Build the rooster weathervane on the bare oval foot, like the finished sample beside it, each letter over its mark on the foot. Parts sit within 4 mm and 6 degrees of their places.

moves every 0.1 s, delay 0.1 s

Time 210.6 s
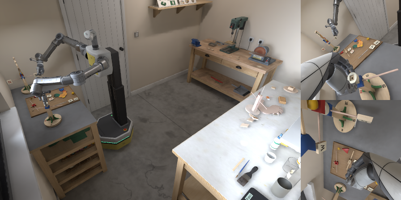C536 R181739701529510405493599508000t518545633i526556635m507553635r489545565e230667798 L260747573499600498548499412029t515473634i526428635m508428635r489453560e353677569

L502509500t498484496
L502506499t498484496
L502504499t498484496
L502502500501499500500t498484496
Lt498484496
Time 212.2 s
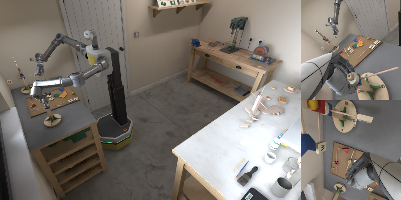C536 R181739701529510405493599508000t518545633i526556635m507553635r489545565e230667798 L260751573500600500549500413034t514475634i526425635m508425635r489453560e352680569

Lr500502505
Lt500502500m499496500r500501506
Lr501501506
Li499500500r501501505
Lt500501500i499500500r500501504
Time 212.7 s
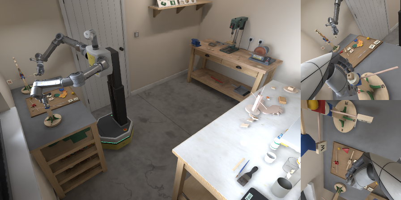C536 R181739701529510405493599508000t518545633i526556635m507553635r489545565e230667798 L260751573500600500549500413042t514478634i526420635m507420635r489456567e352680569

R508503502501498502500 L502493500t499504500i500496500m500496500r500501503
R518509504502496505500 L502483500t499506500i500494500m500494500
R528515505503492508500 L509476501
R534518505505489511500 L519474501i500498500m500498500e515484497
R534518494506486514500 L535483501e529486493
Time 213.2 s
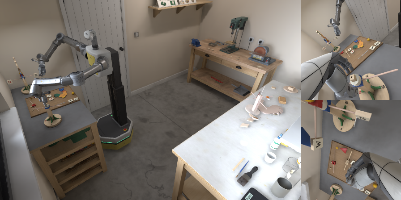C536 R189744703535516408484598510000t518545633i526556635m507553635r489545565e232667801 L262744573500600500549500413053t513484634i526414635m507414635r489457571e357675568

R528514478506484515500 L549497501e542492491
R519508464506483516500 L551508500e543498492
R510504458507483517500 L544511499e536500495
R504501457507483517500 L528507500e521499498
R501499458506482517500 L513503501e506501499
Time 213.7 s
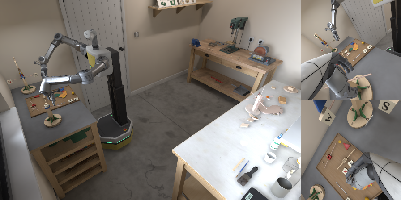C536 R200751689552538424453588512000t518545633i526556635m507553635r489545565e226664787 L284744574499600499549500413054t513484634i526414635m507414635r489457571e377672565

R500498459505482518500
R498499459505482518500
R497502459505483518500e489499451
R496505459505483518500
R494509460505483518500
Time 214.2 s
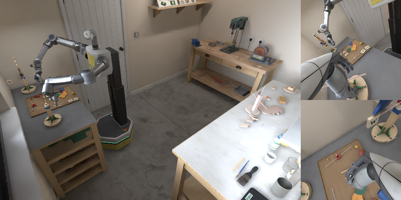C536 R198753666558564450424565497000t518545633i526556635m507553635r489545565e220662763 L285745574500600500549500413054t513484634i526414635m507414635r489457571e378672565

R492512461504483518500
R490517463504484517500
R488522466504484517500
R486526468504485517500
R484529470503486516500
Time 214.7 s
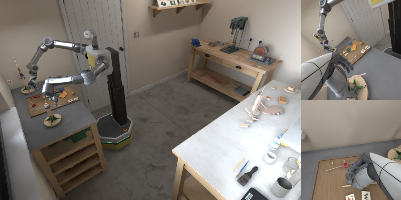C536 R193763649548582470413543478000t518545633i526556635m507553635r489545565e218667739 L285745574500600500549500413054t513484634i526414635m507414635r489457571e378672565

R482532471503487515500
R481534472503488513500e506536459
R482531476502491511500e507537463
R485526480501494509500e506537472
R491518488500497505500
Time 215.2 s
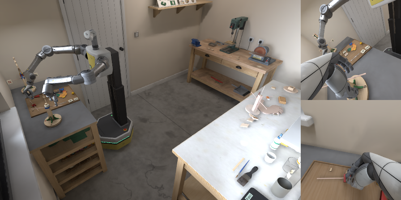C536 R182780634534593484412525460000t518545633i526556635m507553635r489545565e221684720 L285745573500600500549500413054t513484634i526414635m507414635r489457571e378672565

R496508497
hold
hold
R501499502500500501500
R501499501
